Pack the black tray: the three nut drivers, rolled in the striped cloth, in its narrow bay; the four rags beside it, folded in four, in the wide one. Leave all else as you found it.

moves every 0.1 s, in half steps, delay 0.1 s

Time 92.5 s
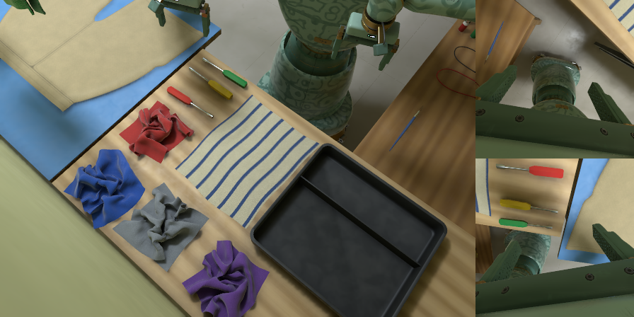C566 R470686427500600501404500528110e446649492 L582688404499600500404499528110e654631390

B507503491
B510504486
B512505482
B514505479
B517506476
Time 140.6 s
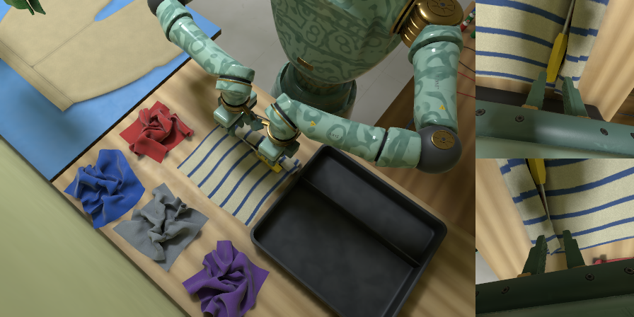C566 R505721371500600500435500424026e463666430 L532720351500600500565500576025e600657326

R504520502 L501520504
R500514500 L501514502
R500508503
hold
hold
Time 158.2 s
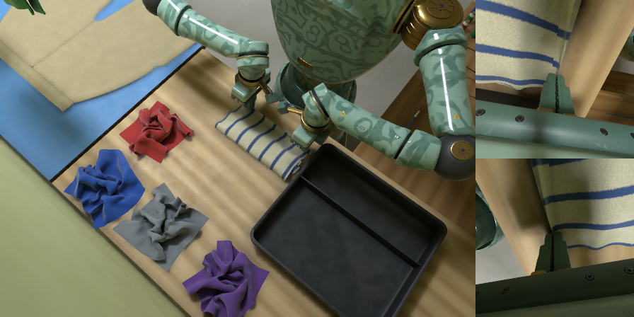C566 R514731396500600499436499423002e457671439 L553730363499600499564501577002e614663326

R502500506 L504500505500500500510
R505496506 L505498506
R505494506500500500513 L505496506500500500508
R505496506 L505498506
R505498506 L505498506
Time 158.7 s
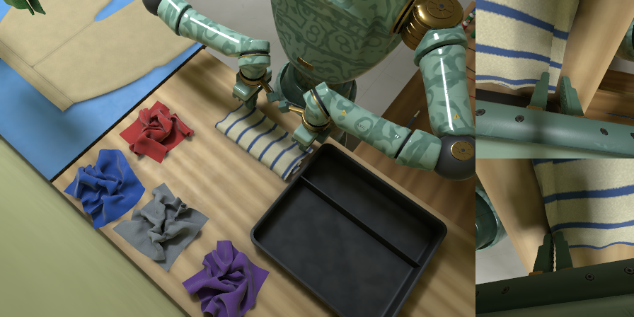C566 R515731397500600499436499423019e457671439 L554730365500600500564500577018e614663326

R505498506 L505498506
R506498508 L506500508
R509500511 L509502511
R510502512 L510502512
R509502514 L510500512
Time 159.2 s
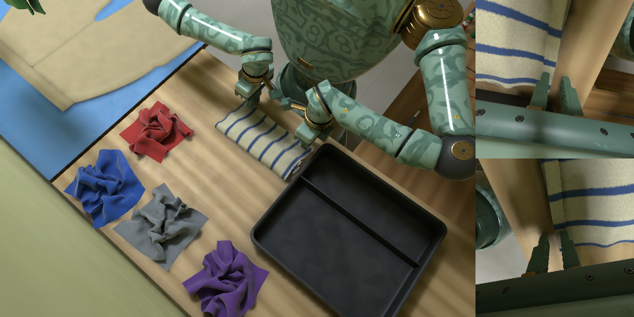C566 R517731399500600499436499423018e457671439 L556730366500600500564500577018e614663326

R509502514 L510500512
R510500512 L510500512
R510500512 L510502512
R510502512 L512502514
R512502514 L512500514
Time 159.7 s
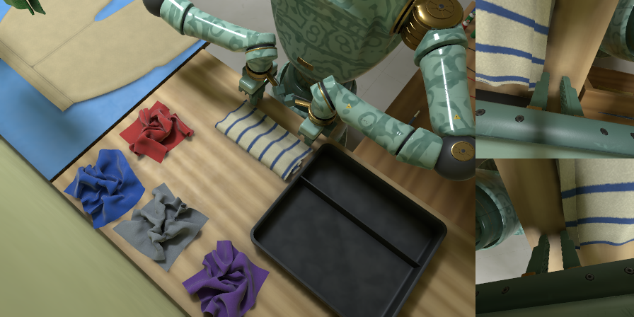C566 R519732402500600499436499423018e457671438 L558731370500600500564500577018e615664326

R510502512 L510500512
R509500511 L509500511
hold
L501500502
R501500502
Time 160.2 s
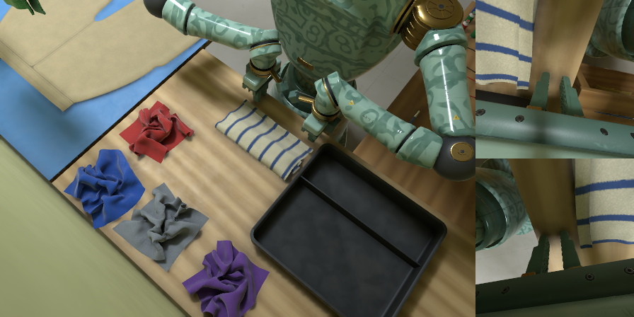C566 R522732405500600499436499423018e458671438 L561731372500600500564500577018e615664326

hold
R500496500500500500503 L500496500500500500504
R497482500 L499480498
R492466499501500502507 L493464495500502500511
R482450500 L485448492
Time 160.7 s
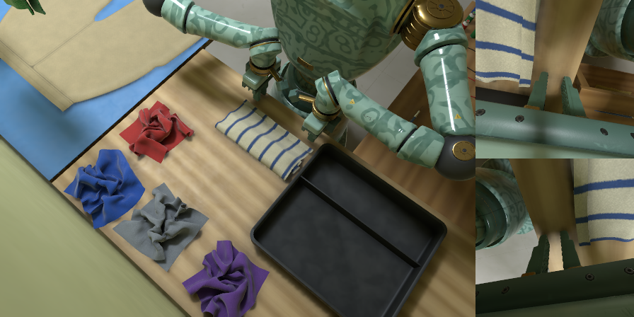C566 R521728405499600500436499423018e457668437 L560727372500600500565500576033e615661326

R470440502502498499500 L474442488500500500518
R454444507 L463452484
R441454513 L455468483499500498515
R435464518e466478562 L449478483
R431470521e470486567 L449484486500500500514
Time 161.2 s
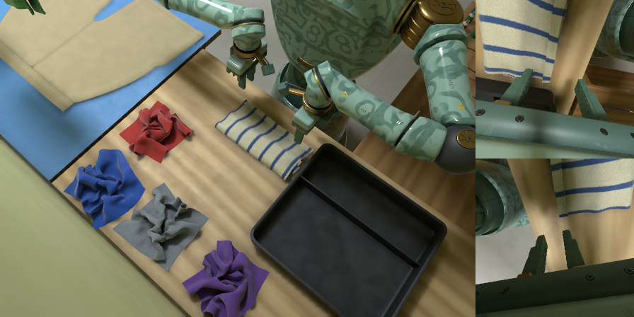C566 R509715407500600500436500423025e451658446 L551716368500600500565500576066e610653325

R430476522501500502500e474490572 L450488484
R428480524 L450490484498500501512
R427490522 L454494486
R426494521 L457500486500500500506
R426498518500500503500 L462506485
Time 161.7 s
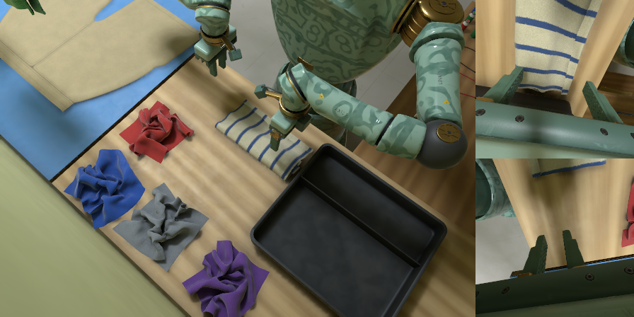C566 R487710414501600501436501423025e443656470 L536714363501600500565500576098e598652327

R426498518 L464512486498500501504
R430498517 L470516486
R436500514 L474518488
R451500510 L482516491
R470498507 L489512496
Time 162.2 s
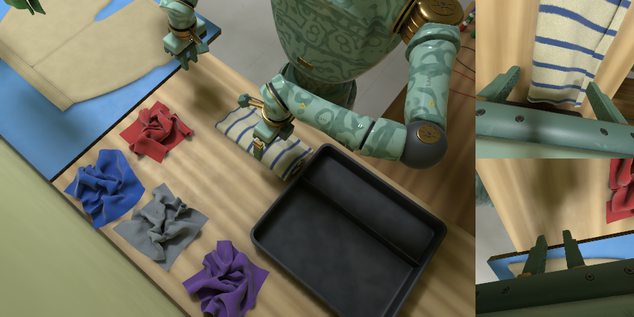C566 R469710418500600501436501423025e443657484 L528718360501600499565500576102e592655328

R487498503 L496506498
L500500500500500500503
hold
R501500502
L500500500
hold
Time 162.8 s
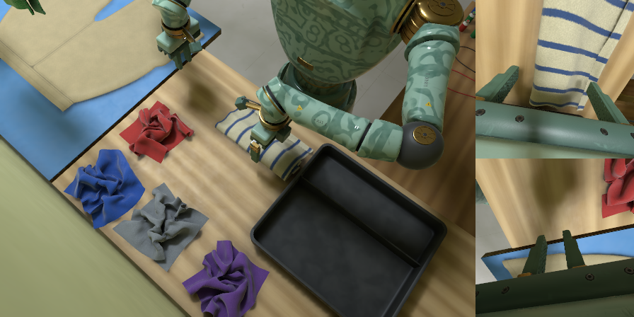C566 R468710418500600501436500423025e443657485 L527719359501600499565500576105e592656328

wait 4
L503498500
hold
L501498502
hold
hold
L500508500501500502497
L499518498501500502495
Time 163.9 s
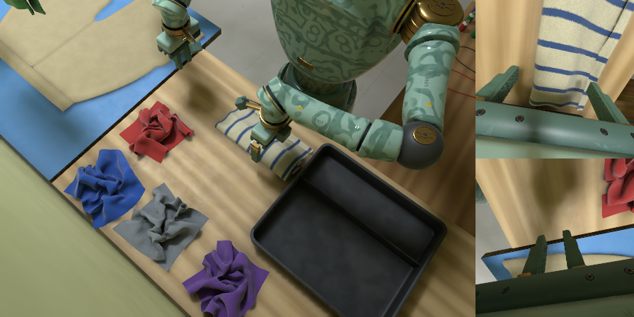C566 R468710418500600501436500423025e443657485 L527719359501600499565500576105e592656328

L499526498
L496532498500500500497
L496534498
L497530497
L500522500
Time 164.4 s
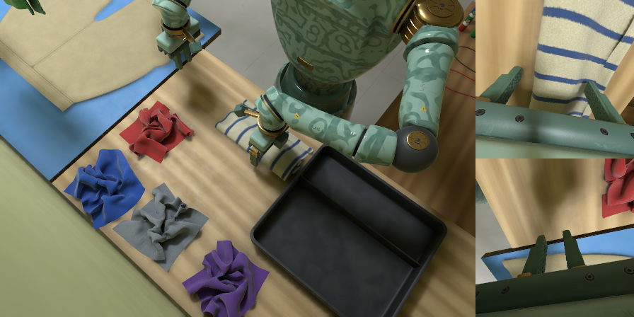C566 R468710418500600501436500423025e443657485 L526726359500600500565500576097e592661329

L498512501
L500506500
hold
hold
hold
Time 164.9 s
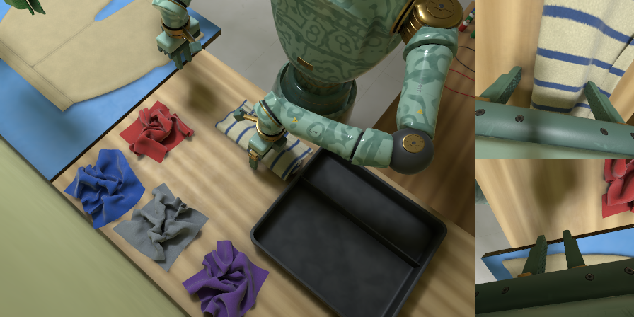C566 R468710418500600501436500423025e443657485 L526730358500600500565500576097e592664329

L500498500500498500495
hold
L501498502500500500495
hold
hold
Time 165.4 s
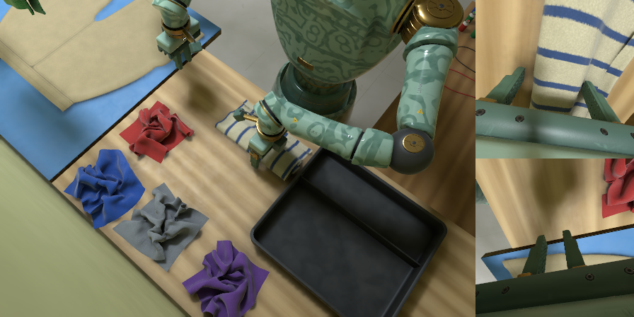C566 R468710418500600501436500423025e443657485 L526730358500600500564500577088e591664329

L500500500
L500500500498500501495
hold
L501498502500500500495
hold
L500498500500500500495
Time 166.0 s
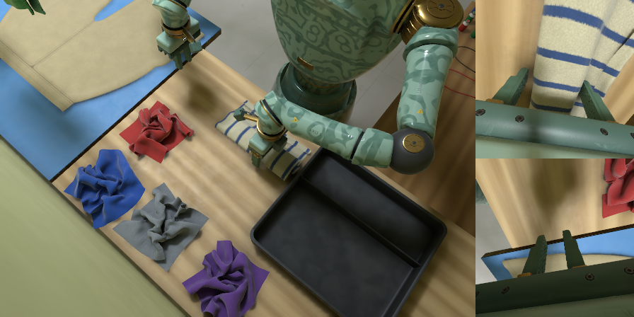C566 R468710418500600501436500423025e443657485 L526730358500600500564500577078e592664329

hold
L501500502500500500497
hold
L500500500500500500495
L500498500
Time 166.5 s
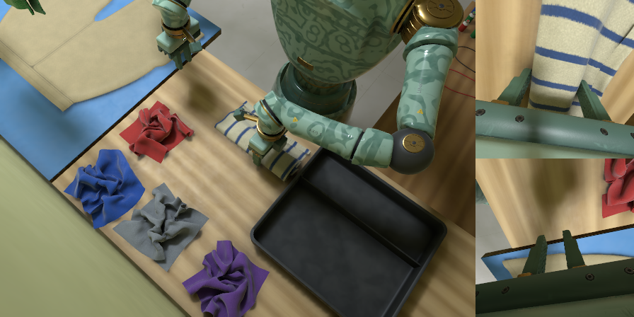C566 R468710418500600501436500423025e443657485 L526730358500600500564500577070e592664329

L501498502500500500497
hold
hold
hold
L500500500500500500495
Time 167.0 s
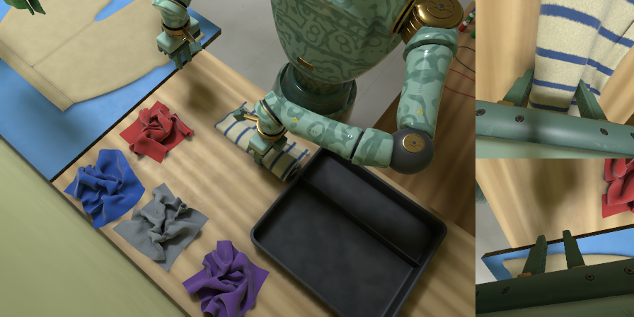C566 R468710418500600501436500423025e443657485 L526730358500600500564500577062e591663329

hold
L500498500501500502497
hold
L501500502500500500495
hold
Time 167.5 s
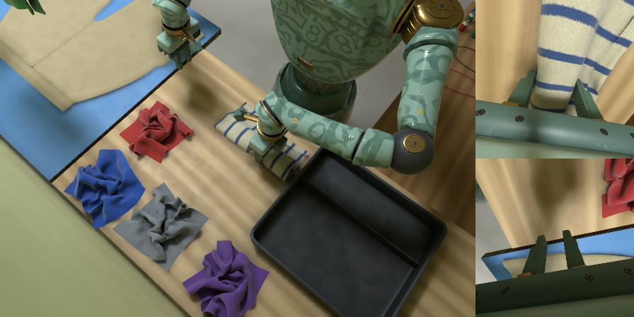C566 R468710418500600501436500423025e443657485 L526730358499600500564500577050e592664329

L501500502500500500495
hold
L500500500500500500495
L500498500
hold
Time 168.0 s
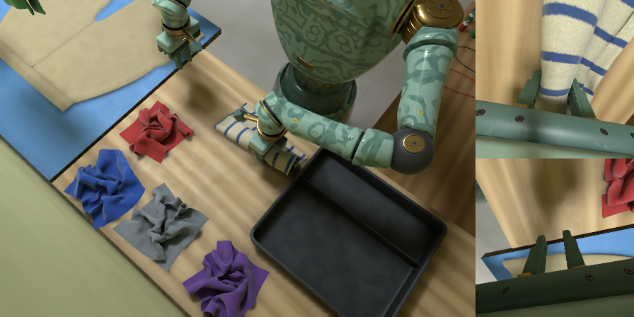C566 R468710418500600501436500423025e443657485 L526730358500600501564500577041e592664329

hold
L500500500500500500497
L500500500500500500509
L501498502500500500495
hold
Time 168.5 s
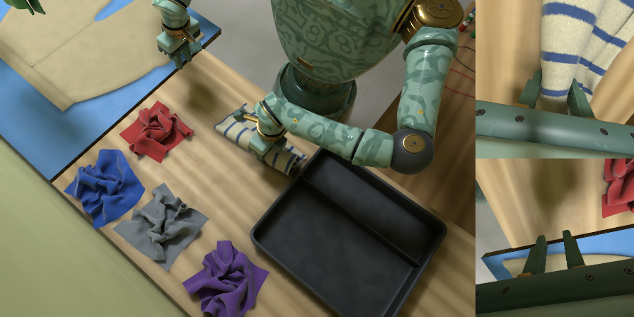C566 R468710418500600501436500423025e443657485 L526730358500600501564500577034e592664329

L500500500498500501495
hold
L501500502500500500495
hold
hold
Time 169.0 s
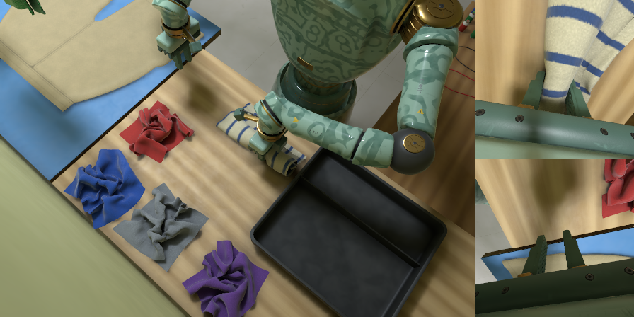C566 R468710418500600501436500423025e443657485 L526730358499600500564500577031e592664329

hold
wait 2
L500488500
L500476500
L500462500499500498500
L501452502499500498495
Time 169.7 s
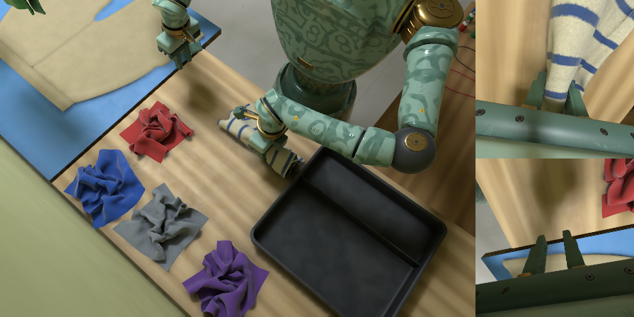C566 R468710418500600501436501423025e443657485 L526725358500600500564500577027e591660329

L500450500
L500452497
L500450497500500500495
L500450494
L499450490
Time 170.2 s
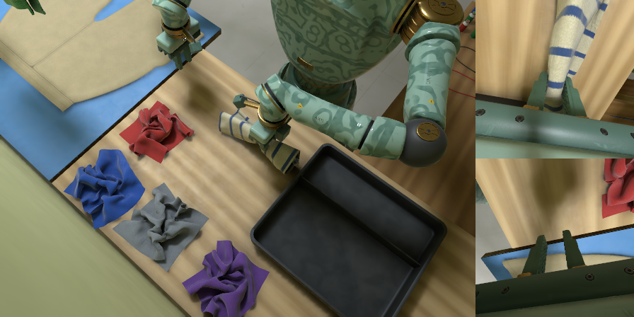C566 R468710418500600501436501423025e443657485 L526712358500600499564501577023e592651328

L498452486
L498454486
L500460487
L499470490
L499480493
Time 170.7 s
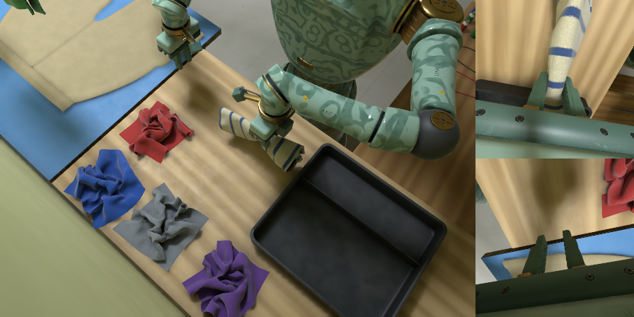C566 R468710418500600501436500423025e443657485 L526701354500600500564500577023e593644329

L500490497
hold
hold
hold
hold
hold
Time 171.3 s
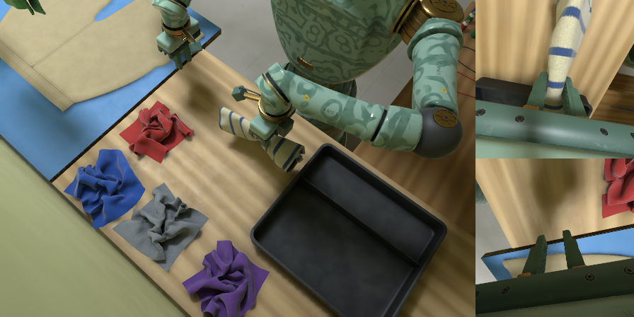C566 R468710418500600501436500423025e443657485 L526700353500600500564500577023e594643329

hold
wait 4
L504500507
L510502515
L515504524
L518508527502500499500e503510497
